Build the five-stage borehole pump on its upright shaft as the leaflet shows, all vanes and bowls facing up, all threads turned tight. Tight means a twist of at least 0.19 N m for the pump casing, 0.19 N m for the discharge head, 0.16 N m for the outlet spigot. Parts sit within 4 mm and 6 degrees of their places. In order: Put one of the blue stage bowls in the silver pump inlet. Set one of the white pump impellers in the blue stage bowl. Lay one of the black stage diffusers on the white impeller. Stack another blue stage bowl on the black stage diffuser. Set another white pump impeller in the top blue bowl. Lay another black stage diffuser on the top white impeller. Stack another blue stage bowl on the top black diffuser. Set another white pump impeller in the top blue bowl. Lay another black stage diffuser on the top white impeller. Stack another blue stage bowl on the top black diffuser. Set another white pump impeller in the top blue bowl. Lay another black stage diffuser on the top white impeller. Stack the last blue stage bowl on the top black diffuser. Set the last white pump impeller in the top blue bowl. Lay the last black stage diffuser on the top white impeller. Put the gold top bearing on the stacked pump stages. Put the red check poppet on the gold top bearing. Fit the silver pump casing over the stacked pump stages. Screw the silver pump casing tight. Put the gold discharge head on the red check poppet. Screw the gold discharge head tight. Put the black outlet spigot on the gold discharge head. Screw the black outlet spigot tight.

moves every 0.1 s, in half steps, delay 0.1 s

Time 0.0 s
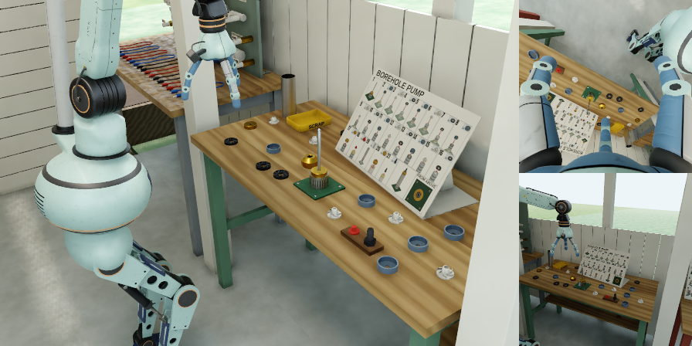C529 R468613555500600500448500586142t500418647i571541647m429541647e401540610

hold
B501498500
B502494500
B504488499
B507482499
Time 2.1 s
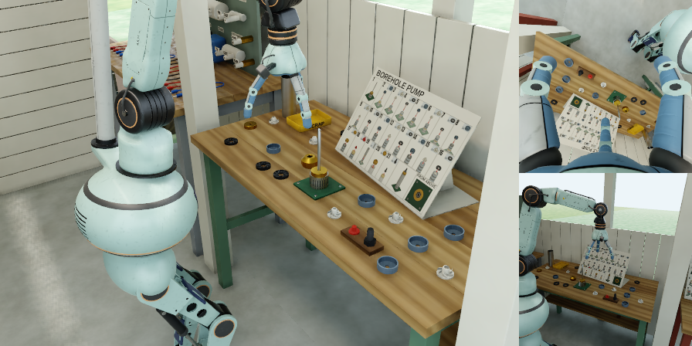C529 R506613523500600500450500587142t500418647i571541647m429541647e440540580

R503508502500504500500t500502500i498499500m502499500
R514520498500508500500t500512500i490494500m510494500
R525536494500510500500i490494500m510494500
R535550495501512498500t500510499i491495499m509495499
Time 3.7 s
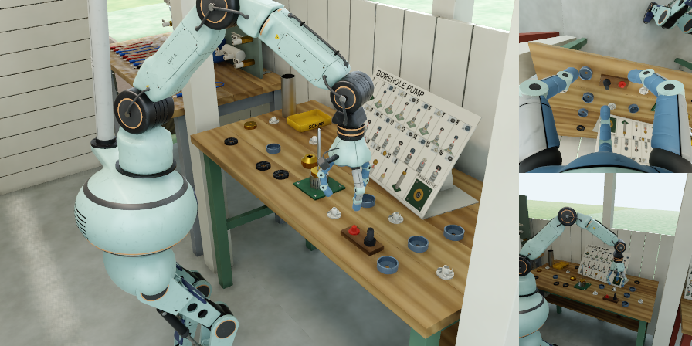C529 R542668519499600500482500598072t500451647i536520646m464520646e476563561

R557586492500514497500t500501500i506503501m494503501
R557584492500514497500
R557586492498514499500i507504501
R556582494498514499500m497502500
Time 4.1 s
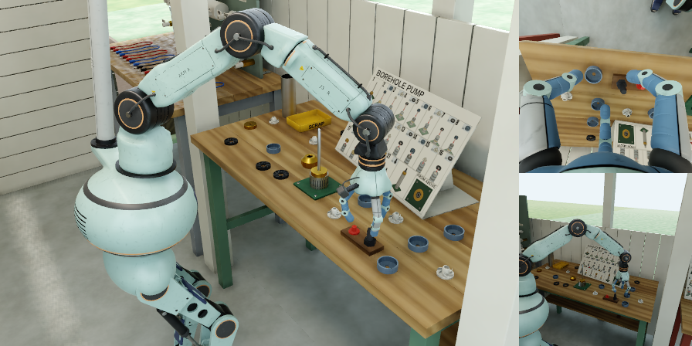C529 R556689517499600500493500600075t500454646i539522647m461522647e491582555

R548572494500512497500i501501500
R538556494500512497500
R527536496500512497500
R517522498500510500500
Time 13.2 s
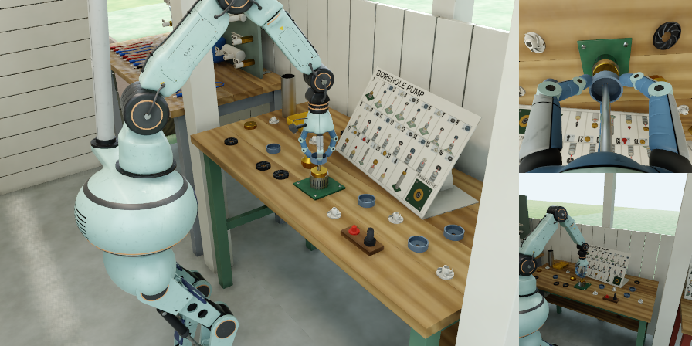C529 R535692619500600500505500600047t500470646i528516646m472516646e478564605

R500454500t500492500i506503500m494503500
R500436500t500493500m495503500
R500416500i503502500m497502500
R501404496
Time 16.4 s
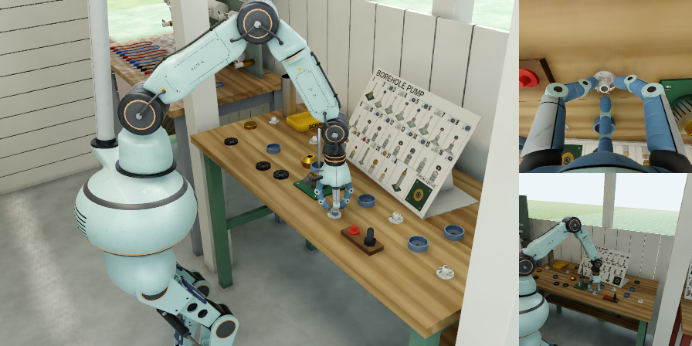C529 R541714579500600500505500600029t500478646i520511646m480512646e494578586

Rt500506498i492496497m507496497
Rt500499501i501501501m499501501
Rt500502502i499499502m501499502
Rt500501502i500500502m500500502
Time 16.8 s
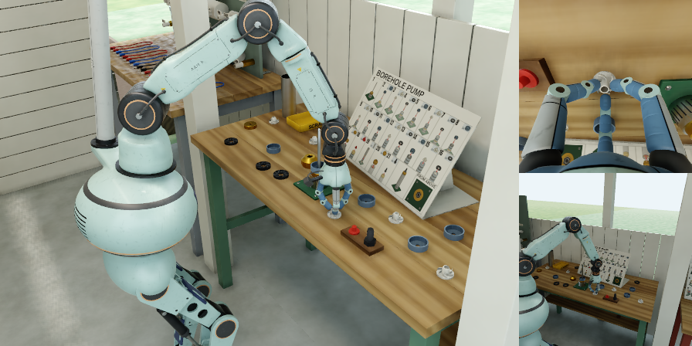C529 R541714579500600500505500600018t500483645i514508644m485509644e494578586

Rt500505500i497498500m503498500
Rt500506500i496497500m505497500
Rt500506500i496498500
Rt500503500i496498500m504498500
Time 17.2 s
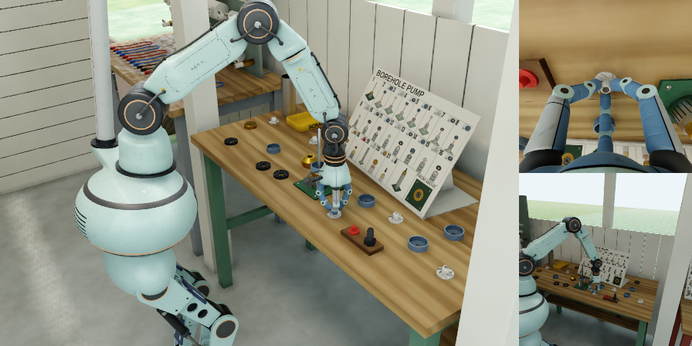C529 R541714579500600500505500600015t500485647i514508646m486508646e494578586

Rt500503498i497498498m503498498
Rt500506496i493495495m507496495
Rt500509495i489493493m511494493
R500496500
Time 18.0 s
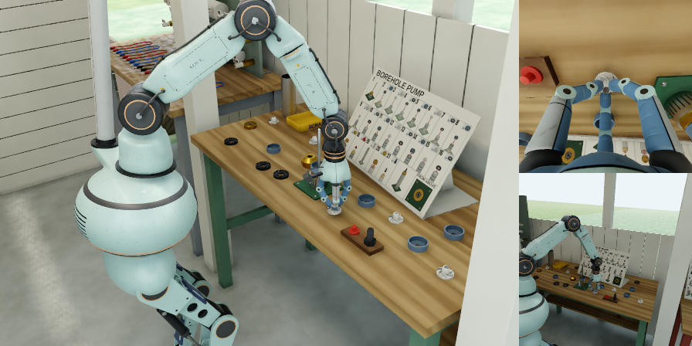C529 R541710579500600500505500600010t500488646i512507646m488506646e493576586

R495424532
R493416541
R493408548
R490404551
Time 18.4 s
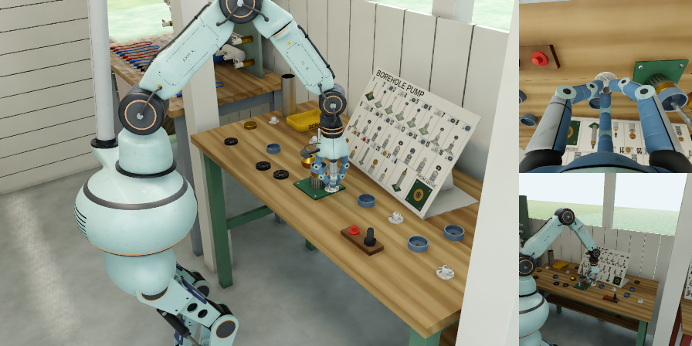C529 R540693586501600500505500600010t500488646i512507646m488506646e484566589

R491404554
R492408555
R492412562
R487424571
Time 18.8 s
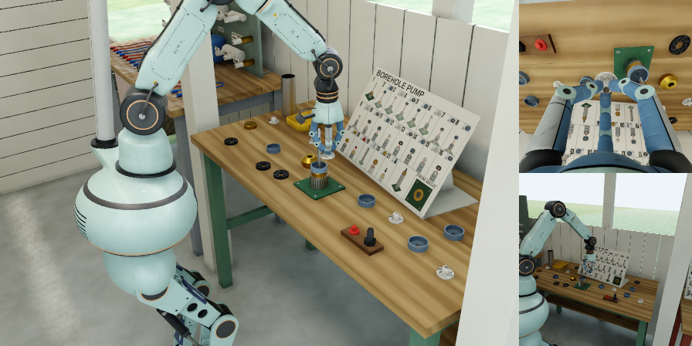C529 R538670600501600500505500600010t500488646i512507646m488506646e469554595

R486436578
R488456577
R491476567
R494492546
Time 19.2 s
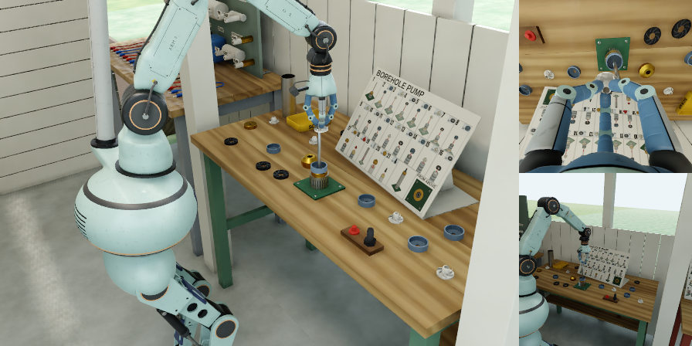C529 R535661614501600499505501600010t500488646i512507646m488506646e464551599

R496498528i489493494m509496496
R497500513
hold
hold
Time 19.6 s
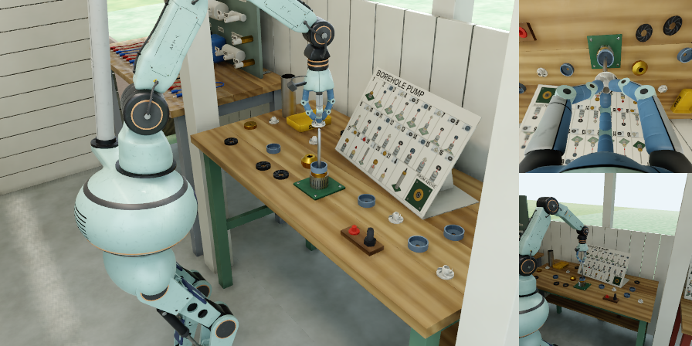C529 R535660619500600500505500600010t500488646i512507646m488507646e463551601

hold
R500506497
R501512496
R501514498
R500516500
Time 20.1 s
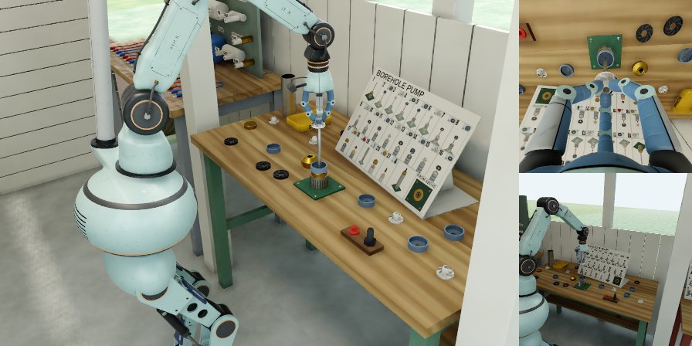C529 R535662619500600500505500600010t500488646i512507646m488507646e464552601

R500516500
R500520500
R500536500
R500556500
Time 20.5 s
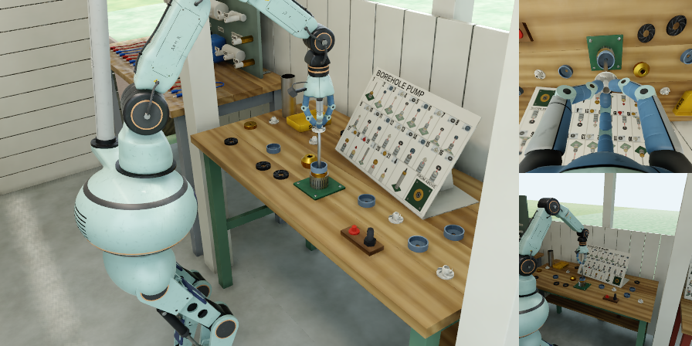C529 R535665619500600500505500600010t500488646i512507646m488507646e465552601

R500580500
R500594500
R500590500
R500568500
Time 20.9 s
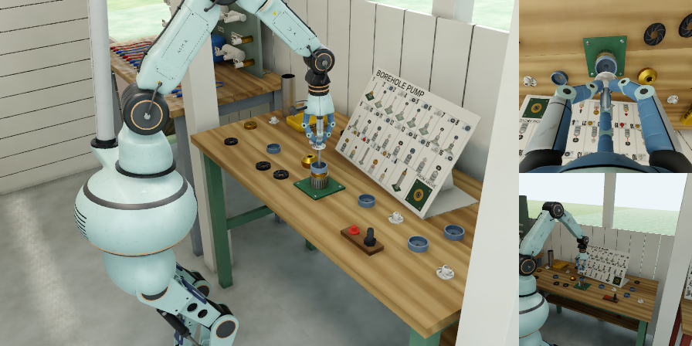C529 R535684619500600500505500600010t500488646i512507646m488507646e475561604

R500544500
R500524500
R500510500
hold
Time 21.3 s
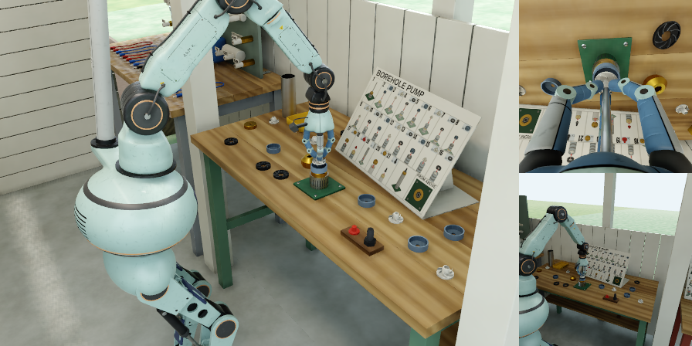C529 R535692619500600500504500600010t500488646i512507646m488507646e479564605

hold
R500498500t500506497i492495495m507497496
R500494500t500502499i497498499m502499499
R500482500t500499500i501501500m499501500
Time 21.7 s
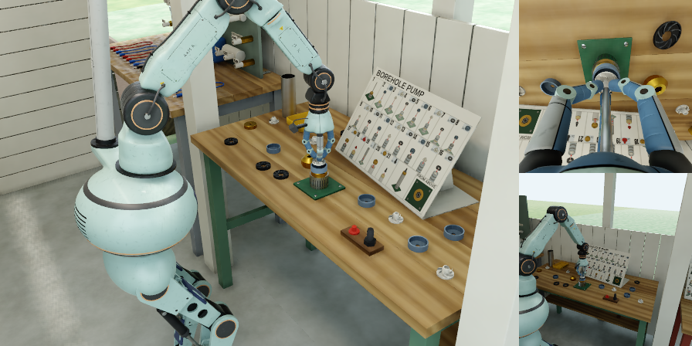C529 R535692619500600500505500600010t500488646i512507646m488507646e479564605

R500470500t500497500i503502500m497502500
R500450500t500495500i504502500m496502500
R500430500t500483500i514508500m486508500
R499412502t500473500i523513500m477513500
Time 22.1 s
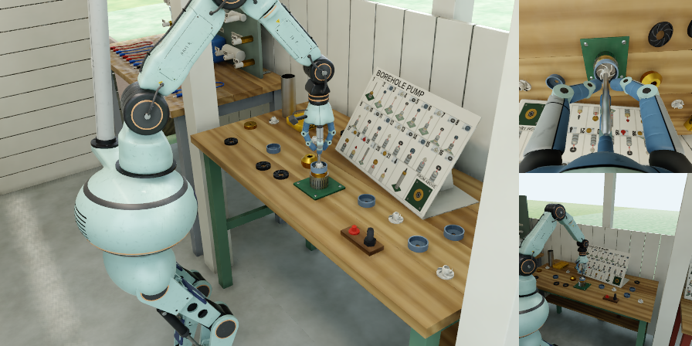C529 R535683619501600500505500600019t500483646i516509646m485509646e475560604

R495402506t500473500i523513500m477514500
R476416527
R456440552t500492500m492505500
R442480569i503502500
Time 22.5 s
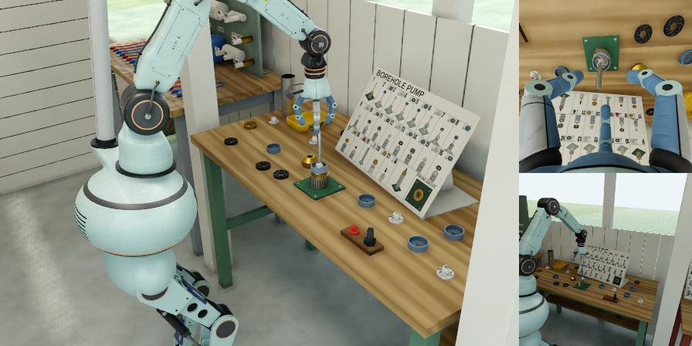C529 R531665623501600500505500600073t500455647i539522647m462523646e465552602

R436512577
R435532581500500503500
R437538580
R434540580
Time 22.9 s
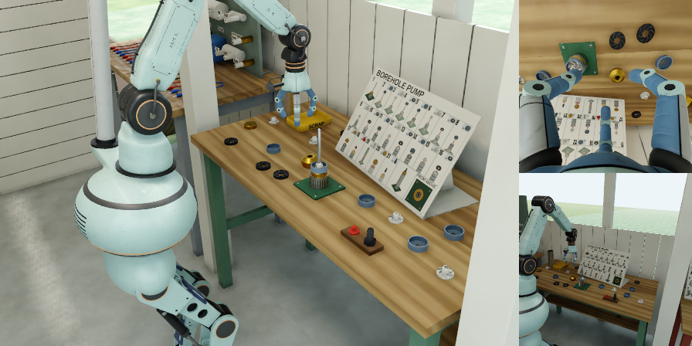C529 R518668640500600499505501600077t500453647i540523647m460524646e458550607

R436540577
R435542579
R435544579
R438542576
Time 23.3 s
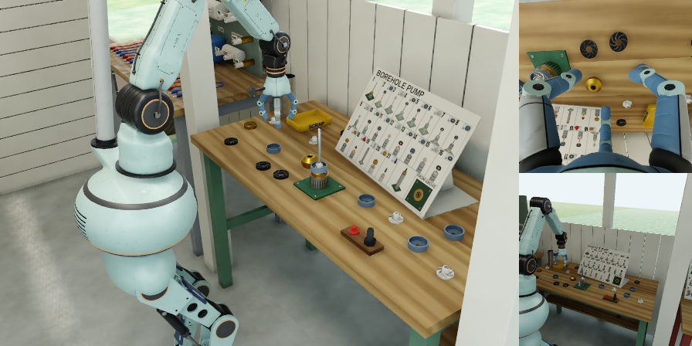C529 R504676657500600499505501600077t500453647i540523647m460524646e457552615

R436544577
R435542579
R436542577
R436542577
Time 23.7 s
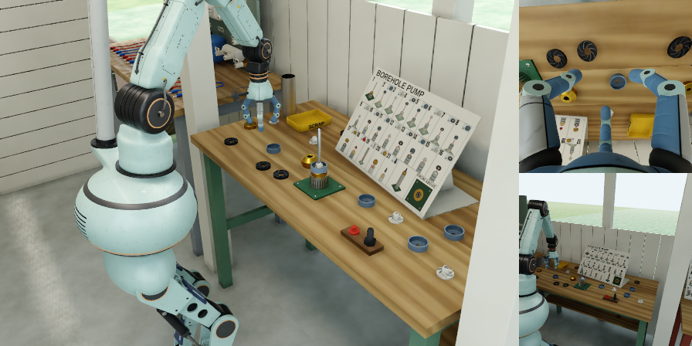C529 R490686674500600499505501600077t500453647i540523647m460524646e456557626

R435542579
R435544579
R435544579
R436542577
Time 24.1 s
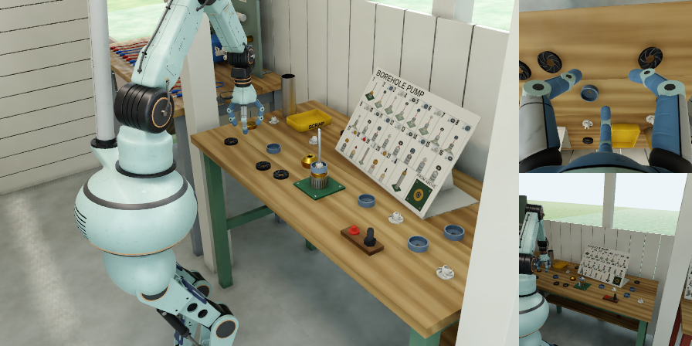C529 R476695690500600499505501600077t500453647i540523647m460524646e453564639

R438542576
R446536565
R459526552
R471518536
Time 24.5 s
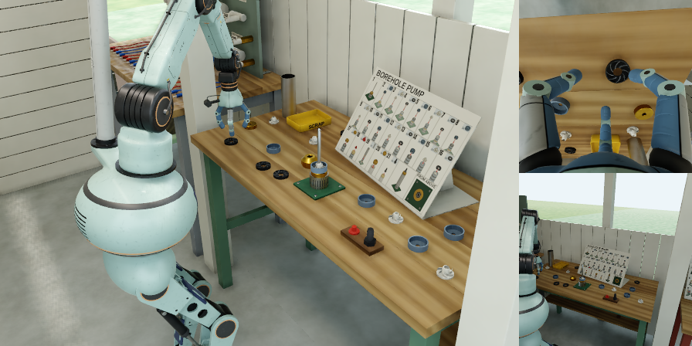C529 R463704707500600499504501600077t500453647i540523647m460524646e447575653

R484512520
R491506508
R498500503
hold
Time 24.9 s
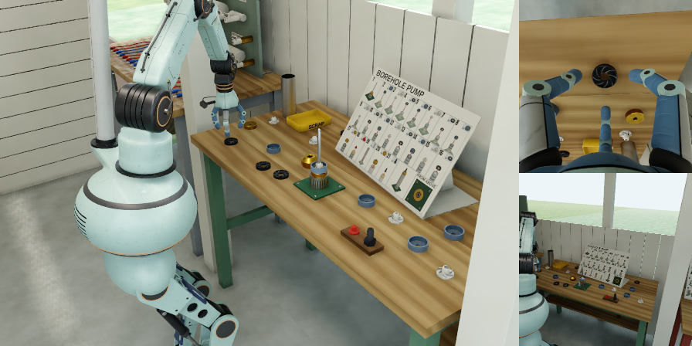C529 R461706709500600500504500600077t500453647i540523647m460524646e446577655

hold
R506524499t500505500i496498500m504497500
R508546499
R507554501t500505500i496498500m504497500
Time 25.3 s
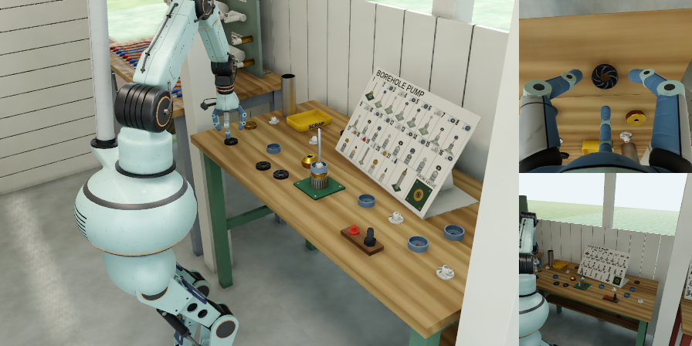C529 R461709709500600500505500600073t500455647i539522647m461522646e447578655

R504550501t500505500i496497500m504498500
R500534500t500505500i496497500m504498500
R500520500t500505500i496497500m504498500
R500508500t500505500i495498500m504498500
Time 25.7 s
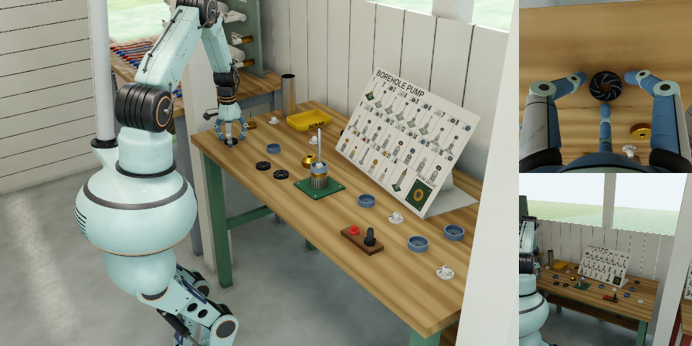C529 R462717710500600500504500600062t500462647i535519647m466519646e449585659

Rt500505500m504498500
Rt500506500i495498500m504498500
Ri496497500m504498500
Rt500511499i491495500m509495500
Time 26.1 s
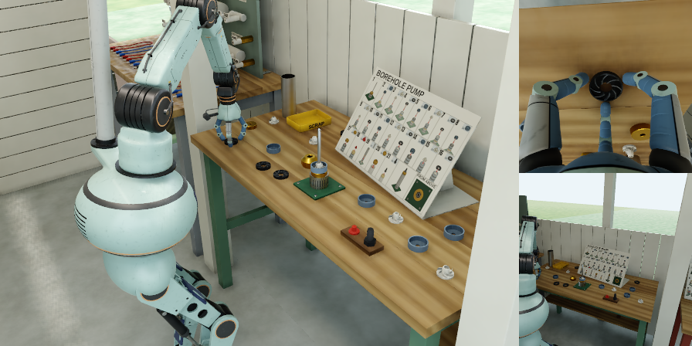C529 R462717709500600500504500600056t500464647i531518647m469518646e449585659

Rt500506499i491495500m509494500
Rt500506500i496498500m504498500
Rt500503499i497499499m503499499
Rt500507498i492497497m508497497
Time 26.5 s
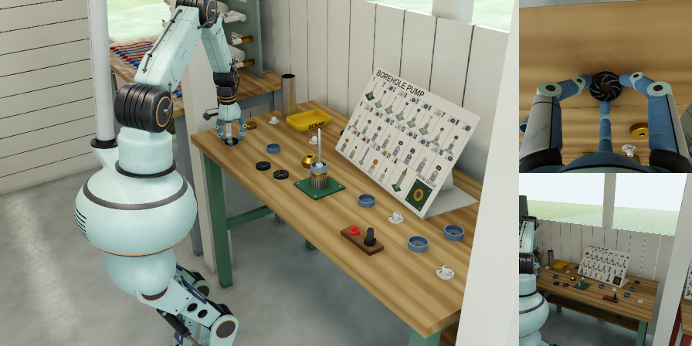C529 R462717710500600500504500600047t500469647i528516647m472516647e449585659

R500506500t500510496i487493495m513493495
R500504500
R500502500t500510497
R500496500
R500488500
R502476497
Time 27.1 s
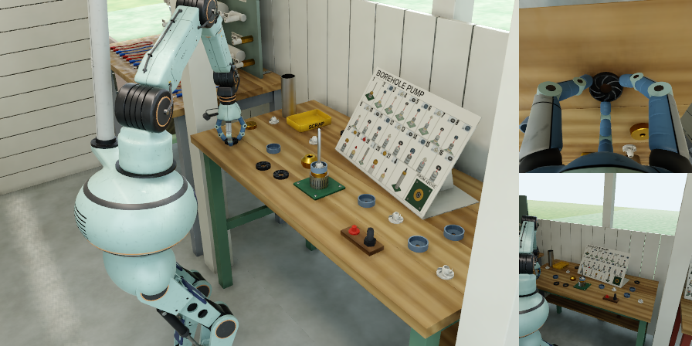C529 R462717709500600500504500600045t500470646i527516646m473516646e449585659

R511462486
R524452470
R542448447
R557450428
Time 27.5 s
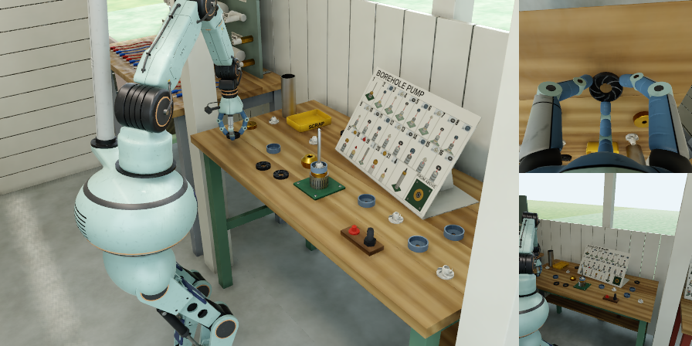C529 R466708705500600500504500600045t500470646i527516646m473516646e449578655

R566450420
R566452420
R565452421
R566450420
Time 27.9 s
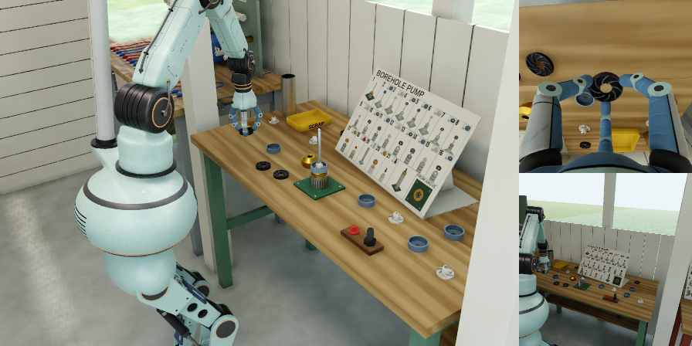C529 R479698688500600501504499600045t500470646i527516646m473516646e455567642

R565450421
R566450420
R566452420
R566452420
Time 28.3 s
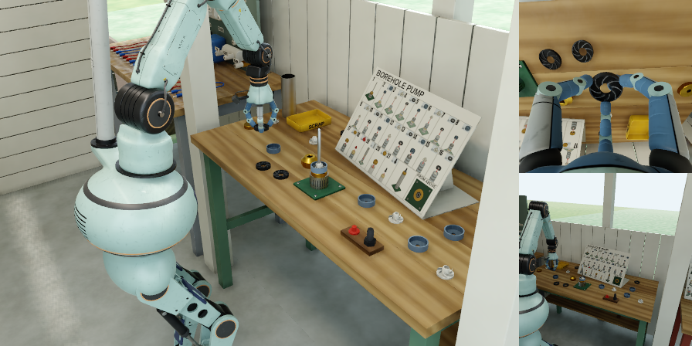C529 R493687671500600501504499600045t500470646i527516646m473516646e458559628

R563452420
R565450419
R565452421
R567452423
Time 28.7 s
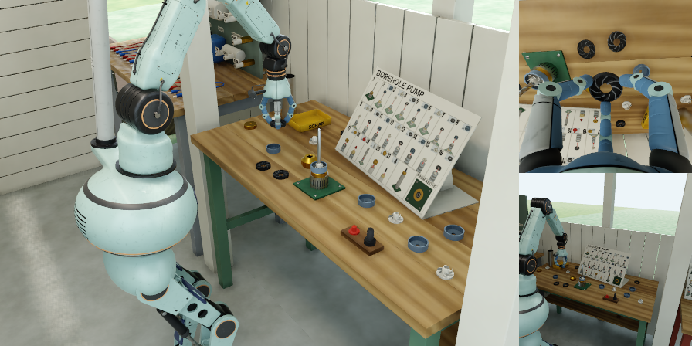C529 R507676653500600501504499600045t500470646i527516646m473516646e458553616

R565456421
R567458418
R570466415
R567472418
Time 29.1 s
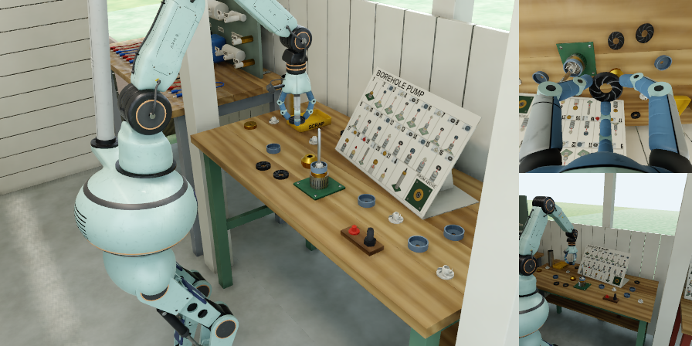C529 R522667636499600501505499600045t500470646i527516646m473516646e459550607

R558482431
R545492444
R531498461
R520500475
